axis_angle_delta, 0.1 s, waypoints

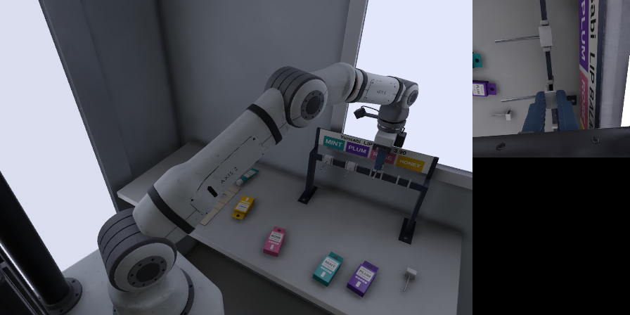R 751 -170 1049, -1 0 -100, 99 17 -1, 14. Base. Camera -60 -382 1594, 58 58 -57, 69 -72 -4

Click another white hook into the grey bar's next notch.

position: 0.0 0.0 -0.6; rotation: -0.05 1.00 -0.06 0.4; gripper: 0.0
base: 0.0 0.0 0.0
